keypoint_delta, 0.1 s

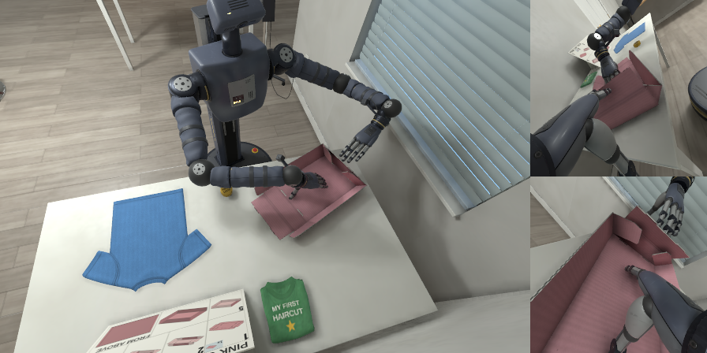R 210 896 506, 0 100 -2, 87 1 50, 96, tips 1 -29 112, 25 135 106, 1 144 111, -16 136 106, -37 122 88. L 426 819 659, -13 99 -12, 73 17 66, 96, tips 16 31 114, 25 -138 103, 3 -146 107, -17 -139 104, -37 -122 87. Base. Camera 1677, 4 85 53, 100 -5 0

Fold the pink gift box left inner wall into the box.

R502513497493497500493503499t498503501i500500500m498493506r500500500l500500501 L502503498498500499499499500t500500500i500500500m502505507r500500500l500500500 B500500500
